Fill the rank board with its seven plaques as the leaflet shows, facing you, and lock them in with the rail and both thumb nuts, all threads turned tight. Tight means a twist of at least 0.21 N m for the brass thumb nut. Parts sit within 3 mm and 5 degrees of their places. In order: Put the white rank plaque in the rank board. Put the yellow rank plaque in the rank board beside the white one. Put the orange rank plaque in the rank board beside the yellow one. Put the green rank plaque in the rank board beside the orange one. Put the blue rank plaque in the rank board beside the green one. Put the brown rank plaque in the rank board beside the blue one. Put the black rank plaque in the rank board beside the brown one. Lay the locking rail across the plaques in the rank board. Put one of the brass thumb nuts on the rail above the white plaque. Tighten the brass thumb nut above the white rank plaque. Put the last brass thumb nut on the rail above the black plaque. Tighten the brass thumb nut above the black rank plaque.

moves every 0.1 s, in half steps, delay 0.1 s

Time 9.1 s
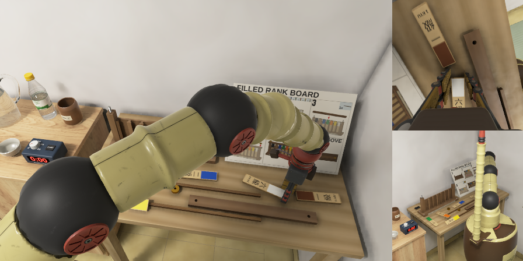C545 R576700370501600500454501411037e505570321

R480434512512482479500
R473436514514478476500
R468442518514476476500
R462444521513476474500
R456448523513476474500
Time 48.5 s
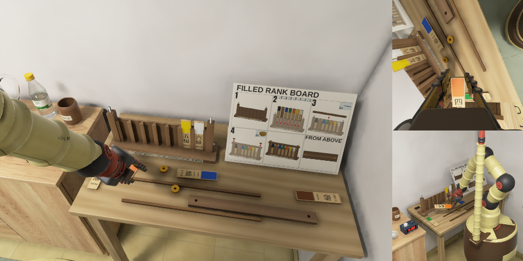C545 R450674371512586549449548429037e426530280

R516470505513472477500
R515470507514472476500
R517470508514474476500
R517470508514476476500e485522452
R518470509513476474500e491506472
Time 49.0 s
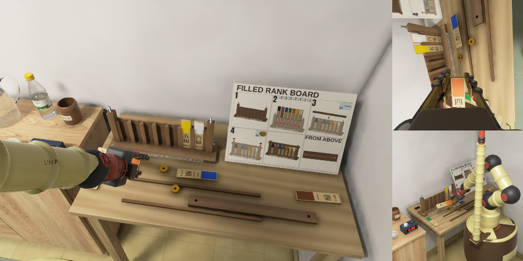C545 R454665373516576563480565427037e422538263

R520470511513476472500e494502482
R520470513511476470500
R517472514511476470500e493504489
R519470515513478472500
R520472516513478472500
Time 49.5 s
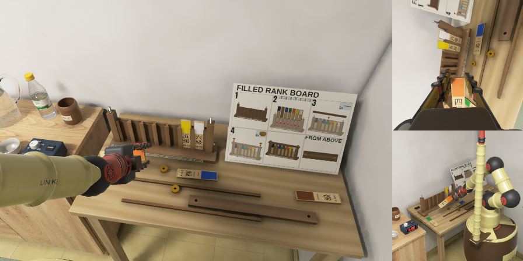C545 R458657377518564575514573433037e420539258

R519474518512480469500
R518472519514480467500
R518472519511482468500
R518474519511482468500
R518474519512484466500
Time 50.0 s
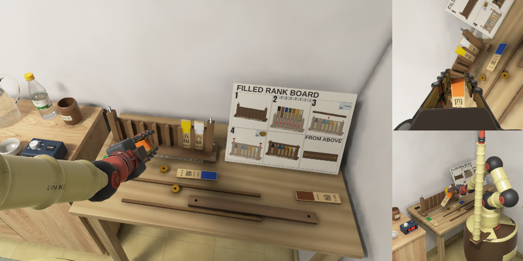C545 R463649382520550584546571447037e420539259

R517476521512484466500
R518476522512484466500
R518476525512484466500
R517478524512486466500
R514480524512488466500
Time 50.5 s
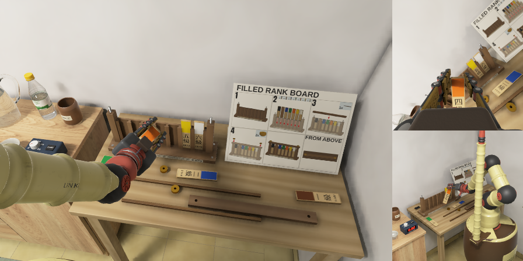C545 R468643389520535592573557462037e423539266

R514480524512488466500
R514482524512488466500
R514482524513488464500
R513484526512490463500
R511486524510490465500
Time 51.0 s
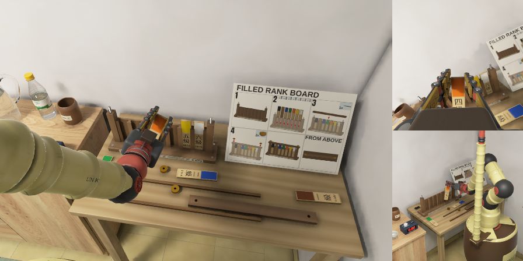C545 R471638396518518597591533476037e429541275

R511486522512492466500
R509488520514492467500
R508492519511494470500
R506494518509496476500
R506494518508498481500
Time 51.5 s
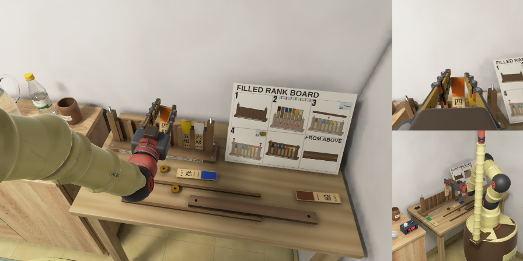C545 R474634402515504599599507485037e435544285

R505496522504498488500
R504498524
R502498517
R502500510500500500500
R500500503
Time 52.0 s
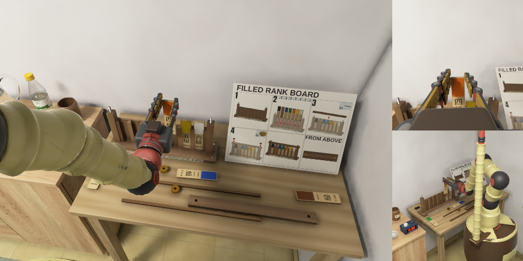C545 R475633408514500599599500486037e437547290

R500500500e544454574
Re539458567
hold
R500502500
R502500507
R503500515
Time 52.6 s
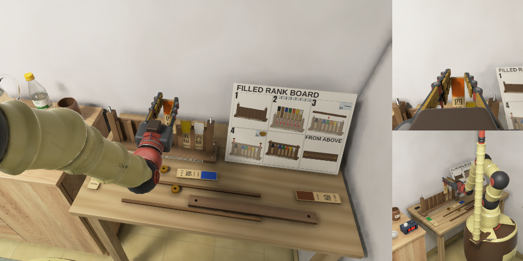C545 R475633408514500599599500486037e437547290

R503500528
R503502538
R506500538
R505502529
R502504517
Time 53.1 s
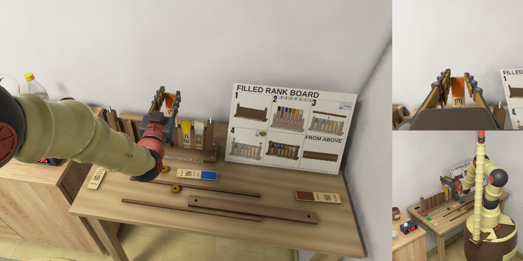C545 R476633417514500599599500486037e439549295

R499508507
R500512500
R501512498
R501508498
R500506497
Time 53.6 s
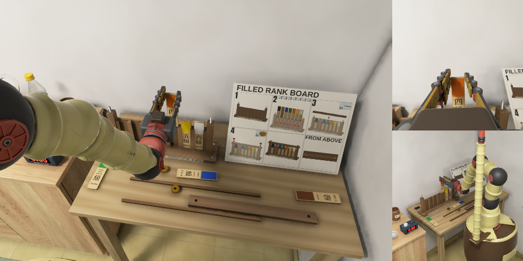C545 R476636419514500599599500486037e439551297

R500504497
Re531462561
Re532462559
Re530462558
Re529462559
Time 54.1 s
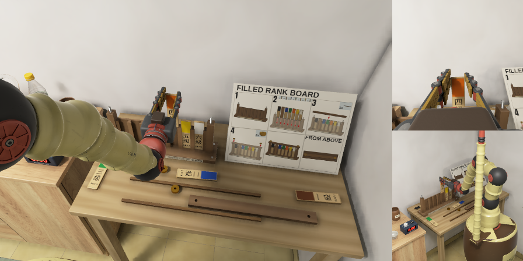C545 R476636419514500599599500486037e440551298

Re527468553
Re525472546
Re525472546
Re525472546
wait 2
R498510499
R498522499501498498500e511508519
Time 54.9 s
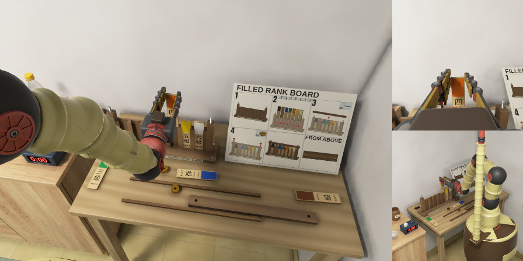C545 R476636419514500599599500486037e441550300

R498544499
R500562497
R498582496
R500584497
R500576497
